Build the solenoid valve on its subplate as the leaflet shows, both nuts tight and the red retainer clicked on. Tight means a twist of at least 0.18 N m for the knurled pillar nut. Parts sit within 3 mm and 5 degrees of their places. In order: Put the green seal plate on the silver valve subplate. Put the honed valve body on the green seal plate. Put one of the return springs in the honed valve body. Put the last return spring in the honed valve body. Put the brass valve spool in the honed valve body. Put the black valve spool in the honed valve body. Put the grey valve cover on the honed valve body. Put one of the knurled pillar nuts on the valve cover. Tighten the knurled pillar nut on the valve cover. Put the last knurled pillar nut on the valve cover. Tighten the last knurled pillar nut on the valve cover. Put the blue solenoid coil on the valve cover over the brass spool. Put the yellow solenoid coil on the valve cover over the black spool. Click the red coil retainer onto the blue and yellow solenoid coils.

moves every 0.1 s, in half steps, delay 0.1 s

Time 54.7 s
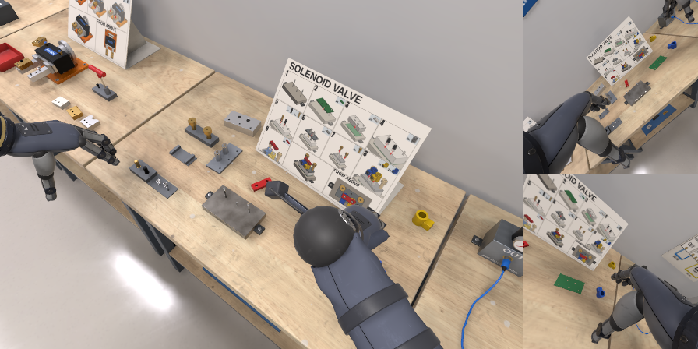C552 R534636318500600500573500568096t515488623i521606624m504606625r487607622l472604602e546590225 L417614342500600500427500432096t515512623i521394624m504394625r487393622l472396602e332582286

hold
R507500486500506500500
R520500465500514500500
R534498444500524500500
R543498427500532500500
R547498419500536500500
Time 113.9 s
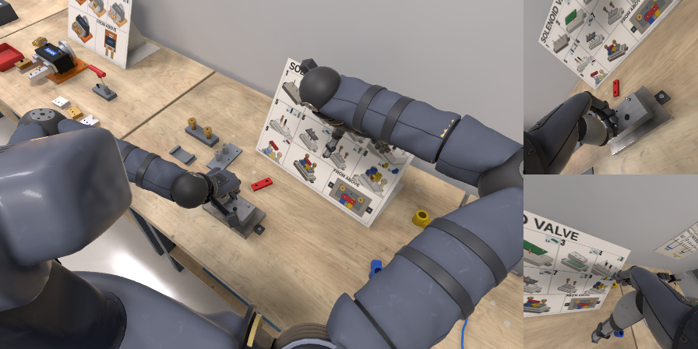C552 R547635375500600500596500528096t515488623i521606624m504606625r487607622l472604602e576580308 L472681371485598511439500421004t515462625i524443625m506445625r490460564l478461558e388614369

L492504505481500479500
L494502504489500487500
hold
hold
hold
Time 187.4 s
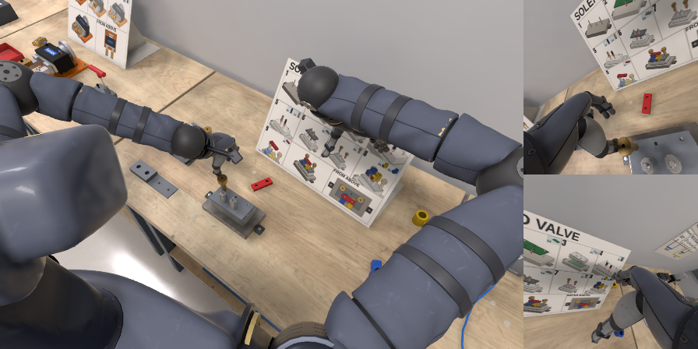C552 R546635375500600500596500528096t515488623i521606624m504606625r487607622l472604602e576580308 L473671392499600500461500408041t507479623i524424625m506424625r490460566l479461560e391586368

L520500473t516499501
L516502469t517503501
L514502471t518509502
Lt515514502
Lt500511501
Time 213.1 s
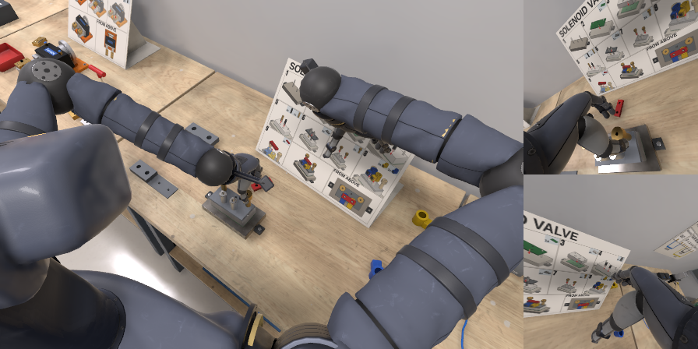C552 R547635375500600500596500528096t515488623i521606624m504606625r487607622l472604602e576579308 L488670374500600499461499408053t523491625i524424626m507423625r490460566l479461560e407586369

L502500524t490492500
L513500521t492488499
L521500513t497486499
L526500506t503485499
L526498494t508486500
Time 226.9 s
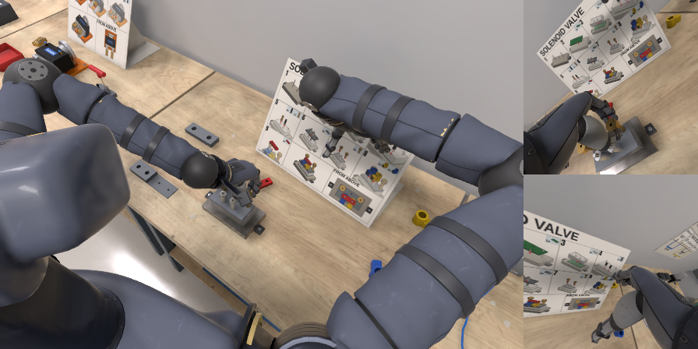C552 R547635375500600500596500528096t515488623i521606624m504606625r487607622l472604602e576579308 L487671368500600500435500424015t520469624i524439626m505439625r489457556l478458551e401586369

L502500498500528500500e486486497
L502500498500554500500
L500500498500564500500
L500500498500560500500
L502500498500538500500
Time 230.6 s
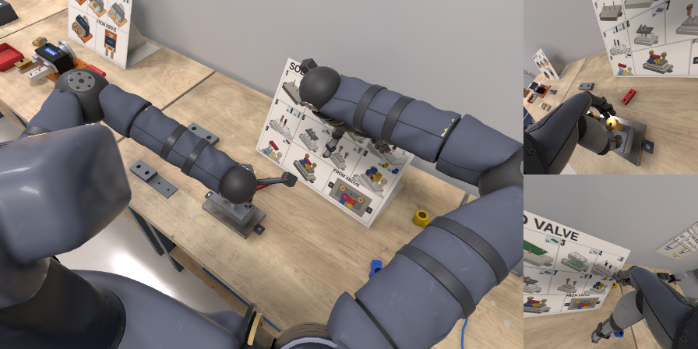C552 R547635375500600500596500528096t515488623i521606624m504606625r487607622l472604602e576579308 L487671368500600500512500401038t515479625i524427625m507426625r490460566l479461560e420591368

hold
hold
Lt500494500i500505500m500504501
hold
Lt500494500i500505500m500505500
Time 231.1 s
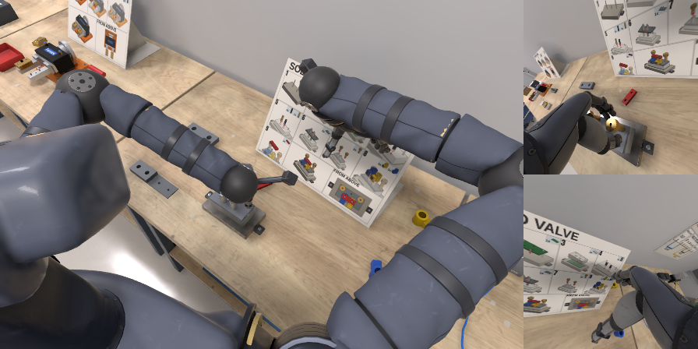C552 R547635375500600500596500528096t515488623i521606624m504606625r487607622l472604602e576580308 L487671368500600500512500401032t515476625i524430625m507428626r490460566l479461560e421591368

Lt500495500i500505500m500506500
Lt500495500i500505500m500506500
Lt500495500i500505500m500506500
Lt500500499m500506500
Lt500493498i499503499m499504498
Lt502481494i498508497m499508496r500500497l500500498
Lt503471490i498512496m499511494
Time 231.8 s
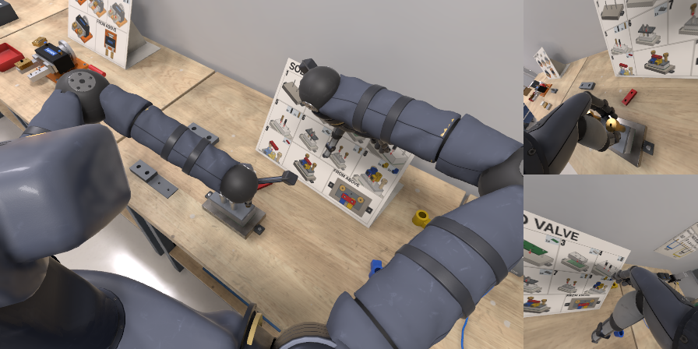C552 R547635375500600500596500528096t515488623i521606624m504606625r487607622l472604602e576580308 L487671368500600500512500401020t515471625i524437626m507437626r490460566l479461560e421591368

Lt504471488i498513495m500512494r500500497l501500497
Lt504471488i498514495m500513494r500500497
Lt504472489r500500497l501499497
L500498500r500500497
Lr500500497l500500498
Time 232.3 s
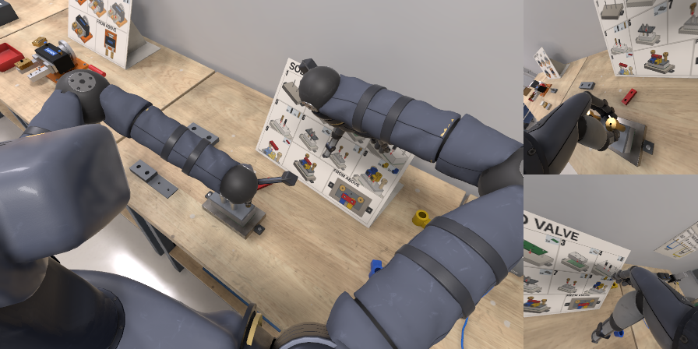C552 R547635375500600500596500528096t515488623i521606624m504606625r487607622l472604602e576580308 L487671368500600500512500401017t515469624i523437625m507437625r490460560l479460555e421591368

Lr500499497l500500498
hold
hold
L500496500r500499499l500499499
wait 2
L500498500500526500500r499499499l500499499
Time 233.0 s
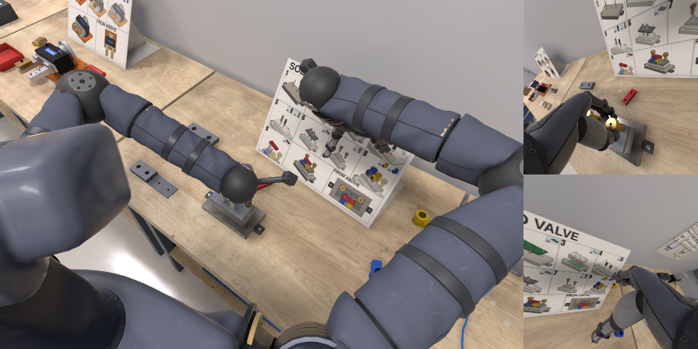C552 R547635375500600500596500528096t515488623i521606624m504606625r487607622l472604602e576580308 L487671368500600500512500401017t515469624i524437625m507437625r490459557l479459552e421591368

L500498500500554500500e460482505
L500496500500564500500
L502498500500564500500
L504498498500564498500t497472489i498515495m499511495r500499499e448488503
L504496498500560498500
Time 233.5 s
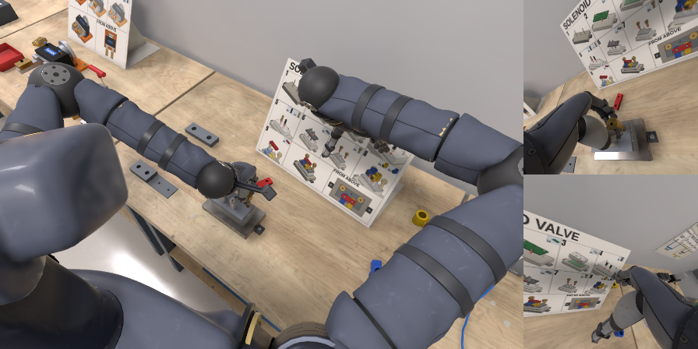C552 R547635375500600500596500528096t515488623i521606624m504606625r487607622l472604602e576579308 L486671369499600500463499407015t523468624i523437625m506440624r490458556l478458551e411588369

L506496498500540498500t492473489m500508496
Lt489475489i498516494
L506496496
Lt486475489
hold
Lt485475489
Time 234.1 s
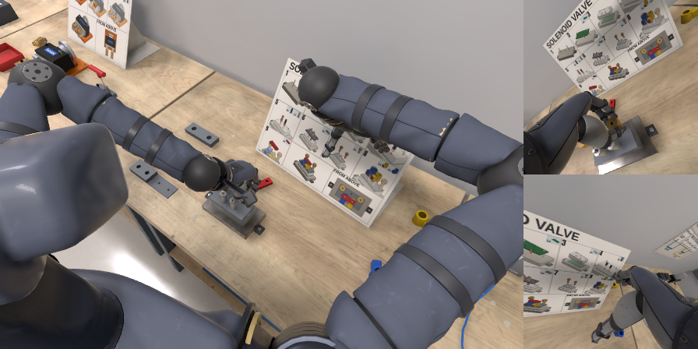C552 R547635375500600500596500528096t515488623i521606624m504606625r487607622l472604602e576579308 L486671369500600500443500418013t524466624i524436625m504441624r490457556l478458551e403587369

Lt484475489m502507497
hold
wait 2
Lt487474488i498512496m500512494
Li498507498m500514493
hold
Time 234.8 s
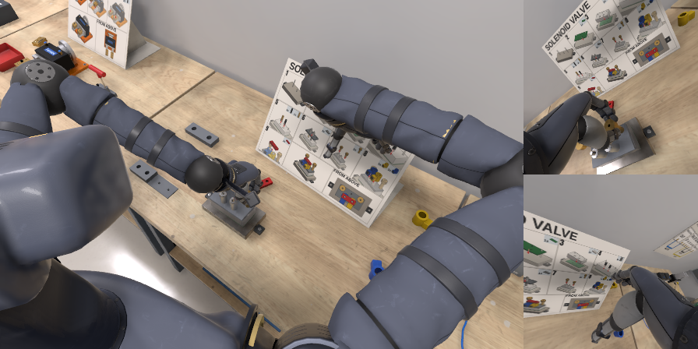C552 R547635375500600500596500528096t515488623i521606624m504606625r487607622l472604602e576579308 L488671368500600500443500418013t517467624i524442624m506436626r490457556l478458551e404587369

hold
L496498506
hold
hold
hold
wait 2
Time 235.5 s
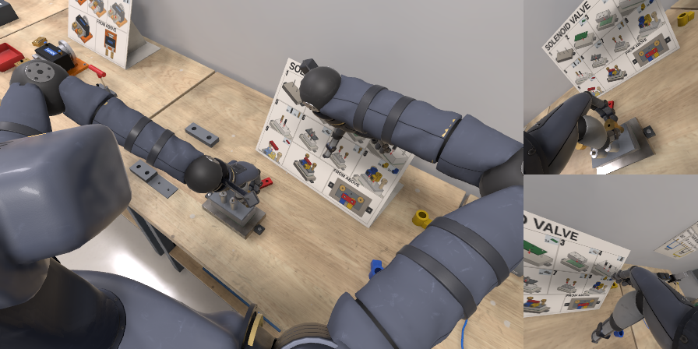C552 R547635375500600500596500528096t515488623i521606624m504606625r487607622l472604602e576579308 L488671367500600500443500418014t517467624i524441624m506436626r490457556l478458551e404587369

Lt494487495i499503499m500508497
Lt501500500i500501500m500501500
Lt500501500i500499500m500499500
Lt499502500i500497500m500497500
Lt498503500i500496500m500496500
Lt498508499i500491500m500493499r500501502l500501501
Lt497511499i500488500m500494499r500503503l501503503
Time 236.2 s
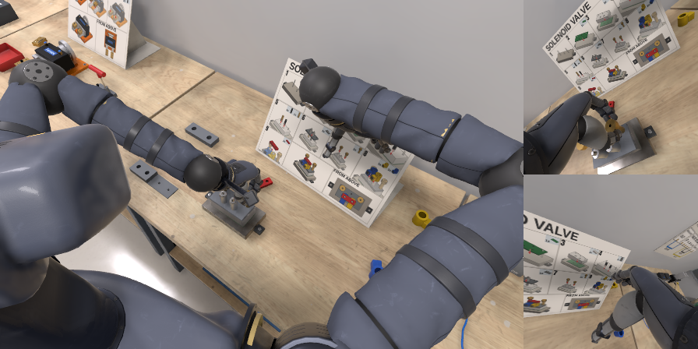C552 R547635375500600500596500528096t515488623i521606624m504606625r487607622l472604602e576579308 L488671368500600500442500418021t518471625i524437625m506432626r490457556l478458551e403587369

Li500491501r500502506l501502505
Lt499503500r500501504l500501503
L500500498i500500501l500500502
Lr500500502l500500502
hold
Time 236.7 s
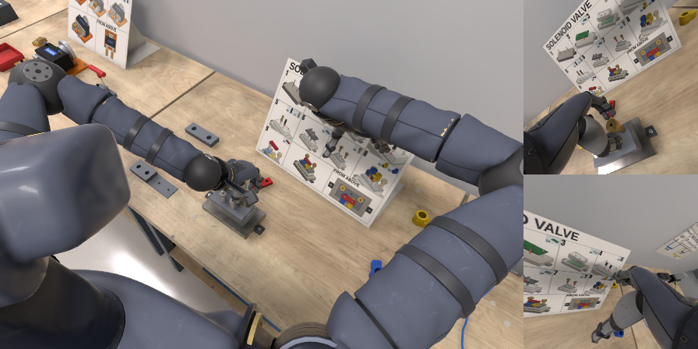C552 R547635375500600500596500528096t515488623i521606624m504606625r487607622l472604602e576579308 L487671368500600500443500418039t515480624i524427626m506426625r490460561l478461556e403587369

Lr500500502l501500502
Lr500500502l501500502
Lr500500502
Lr500500502l500500501
L500500500500496500500l500500501
L500500502500474500500
L500498502500448500500e542504499
L500498500500438502500
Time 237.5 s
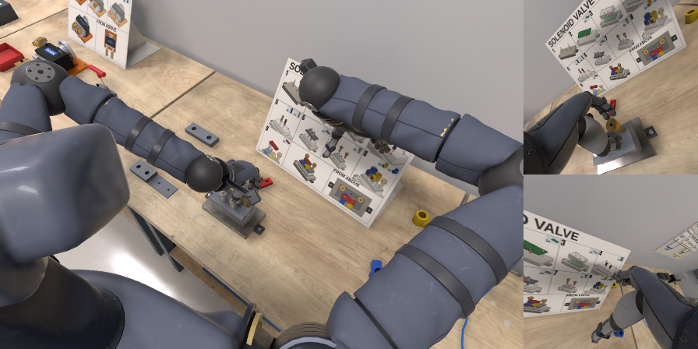C552 R547635375500600500596500528096t515488623i521606624m504606625r487607622l472604602e576579308 L487671368500600500450500413039t515480624i524427626m506426625r490460566l479461560e405587369

L502500500500436502500
L502500500500436500500e557516494
L500500500502440500500
L498500498502464502500
hold
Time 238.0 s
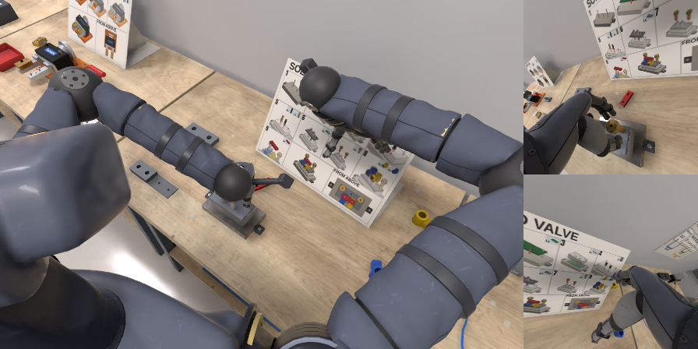C552 R547635375500600500596500528096t515488623i521606624m504606625r487607622l472604602e576579308 L487671369500600500507500400039t515480624i524427626m506426625r490460566l479461560e419591368

L500500500500498500500
hold
hold
Lt500497500i500506499m501503500
Lt500496500i500507499m501504500
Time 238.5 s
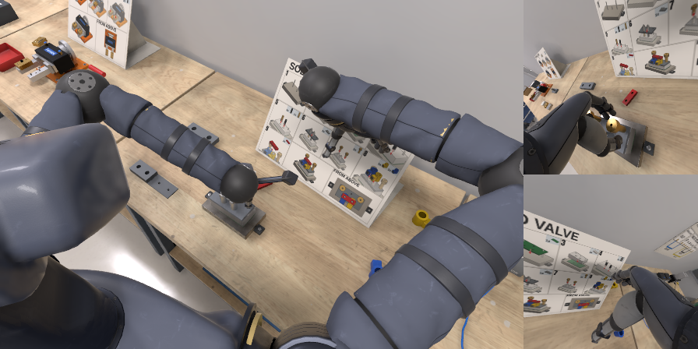C552 R547635375500600500596500528096t515488623i521606624m504606625r487607622l472604602e576579308 L487671368500600500513500401038t515480624i524427626m506427625r490460566l479461560e421591368

Li500506500m500504501
Lt500497500i500504500m500504500
Lt500497500i500504500m500505500
Lt500497500i500505500m500505500
Lt500497500i500505500m500505500
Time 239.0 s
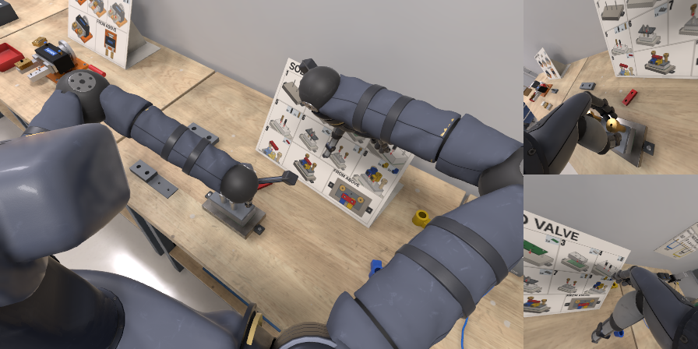C552 R547635375500600500596500528096t515488623i521606624m504606625r487607622l472604602e576579308 L487671368500600500512500401025t515475624i524436625m506434625r490460566l479461560e421591368

Lt499497500i499500500m500505500
Lt499496501m500505500
Lt500495499i499505499m500503499
Lt502482494i498513496m499508495r500500498l500499498
Lt503476491i498516495m499512494r500500497l501500497
Lr500500497l501499497
Lt503476492i498516495m500512495r500500497l501499497
Lr500500497
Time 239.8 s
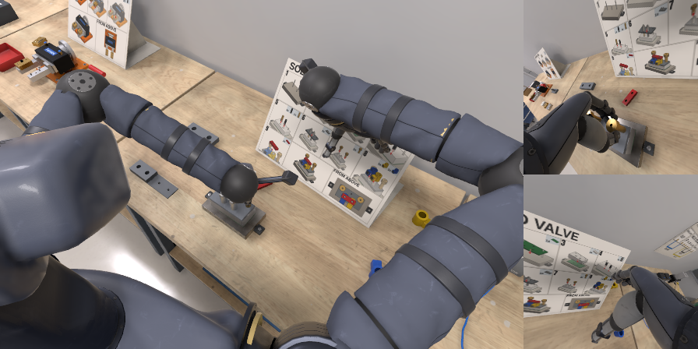C552 R547635375500600500596500528096t515488623i521606624m504606625r487607622l472604602e576579308 L487671369500600500512500401017t515471624i524439626m506439625r490460563l479461557e421591368

Lr500500497l500500498
Lt504472489i496516493m499513494r500500497l500500498
L500500498500504500500t505467486i495519492m499516493l500500498
L500500498500526500500t505466485i496520492m499516492r500499498l500499498
L500498498500548500500r500499498l500499498e466482504
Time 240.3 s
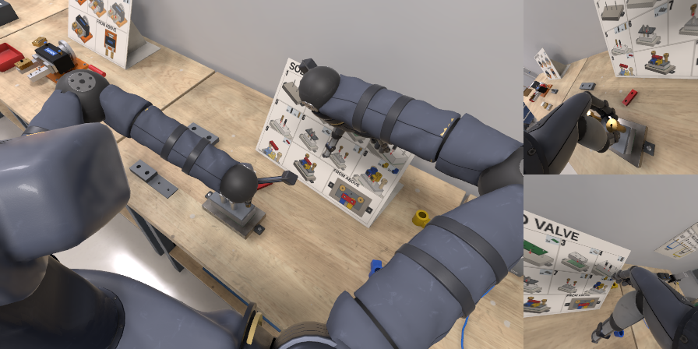C552 R547635375500600500596500528096t515488623i521606624m504606625r487607622l472604602e576579308 L487671369500600500511500401017t515471624i524439626m507439625r490460559l479460553e420591368

L500498498500556500500
L502498500500558500500
L504498498498560500500t499468486r500499499l500499499e450488503
L504498498498556500500
L504498496500536498500t494468486m499511495r499498499
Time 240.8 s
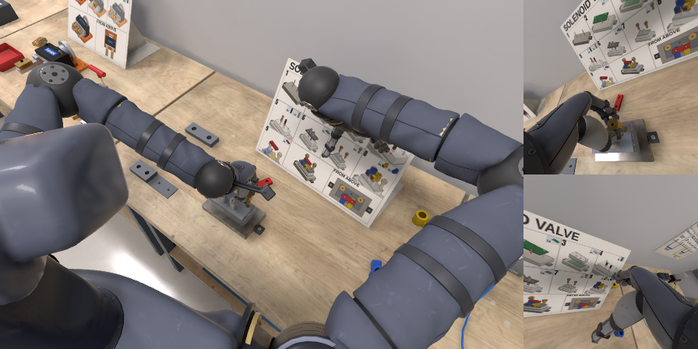C552 R547635375500600500596500528096t515488623i521606624m504606625r487607622l472604602e576580308 L486671369499600500462500407013t523469624i527440626m506442624r490459557l478458551e409587369

hold
Lt490468485i494520491
hold
Lt489469486
hold
Lt488469485
hold
Lt486469485m501509495
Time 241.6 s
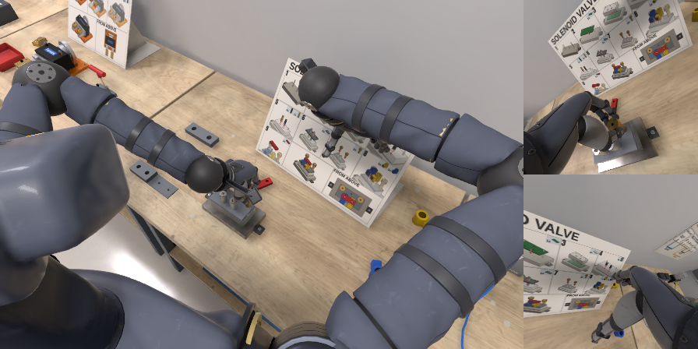C552 R547635375500600500596500528096t515488623i521606624m504606625r487607622l472604602e576580308 L486671369500600500449500414012t525468623i527440626m505444624r490457556l478458551e404587369

hold
hold
Lt486469485
hold
Lt486468485m500509495
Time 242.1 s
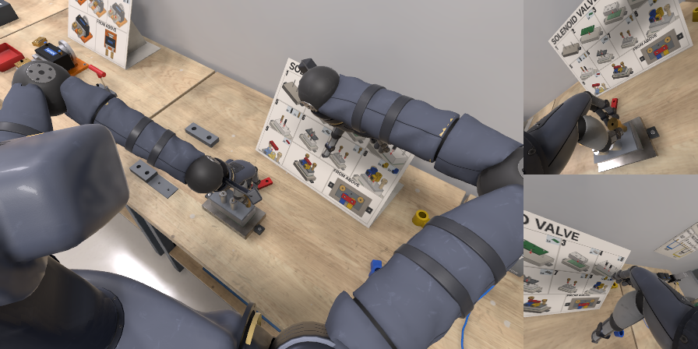C552 R547635375500600500596500528096t515488623i521606624m504606625r487607622l472604602e576580308 L486671369500600500449500414013t522469623i527439626m505443624r490457556l478458551e404587369

hold
hold
Lt495484495i496510497m500505498
Lt501500500i500501500m500501500
Lt501501500i501499500m501499500
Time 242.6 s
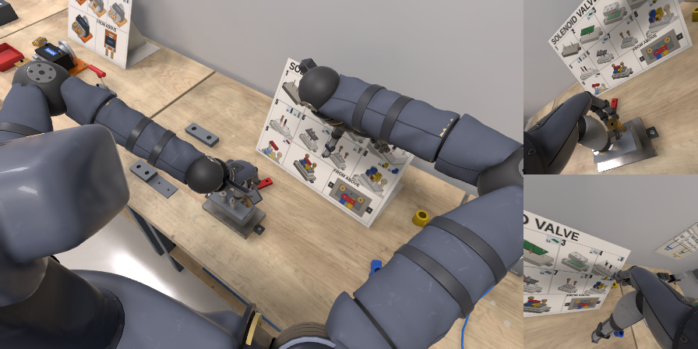C552 R547635375500600500596500528096t515488623i521606624m504606625r487607622l472604602e576580308 L487671369500600501449500414015t520470624i526439626m504442624r490457556l478458551e405587369

Lt500502500i501498500m501497500
Lt499503500i500497500m501496500
Lt498507500i499491499m500490500r500501502l500501501
Lt496509500i498489499m501487500r501503503l501503503
Lt496505500i497492499m501488500r500502506l501502506
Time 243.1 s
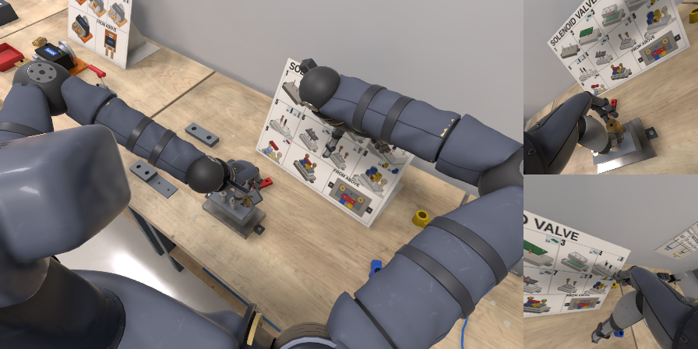C552 R547635375500600500596500528096t515488623i521606624m504606625r487607622l472604602e576580308 L487671368500600500448500414029t520476624i527431626m505434624r490458557l478459551e405587369

Lt496502500i498497500m501495500r500501504l501502505
Ll500500502
L500500500i499501500m500501500r500500502l500500502
hold
Lr500500502
Lr500500502l500500502
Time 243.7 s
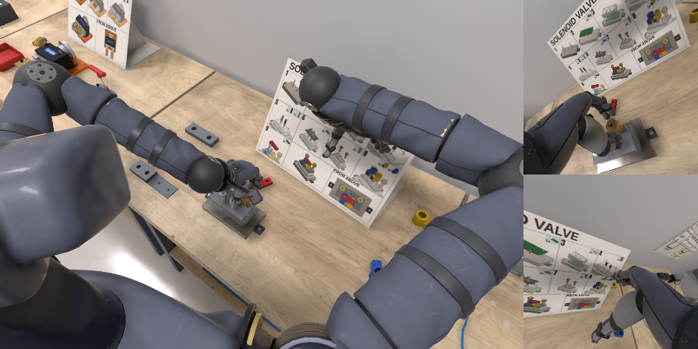C552 R547635375500600500596500528096t515488623i521606624m504606625r487607622l472604602e576580308 L487671368500600500448500414039t516480624i524427625m506426625r490460563l478461558e405587369

Lr500500502
Lr500500502l501500501
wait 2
L500502500
hold
L498500500
hold
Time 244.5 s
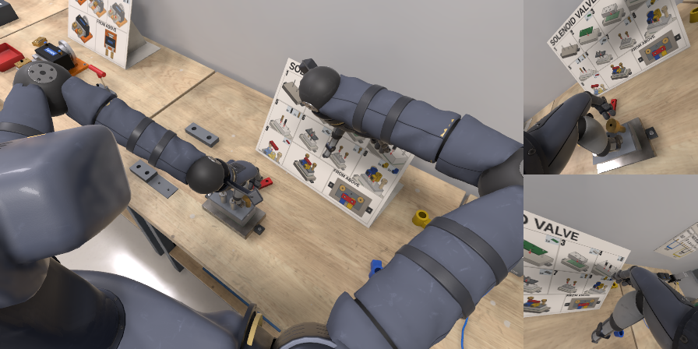C552 R547635375500600500596500528096t515488623i521606624m504606625r487607622l472604602e576580308 L487671368500600500448500414039t516480624i524427625m506426625r490460566l479461560e405587369

hold
Ri499500500m500493500r500499500
Ri497500500m500467494r500480501l501492504
Ri495500500m501445473r501448487l503463506
Rm502451457r502439457l507440486
Ri497500500m502475462r502461448l506449460
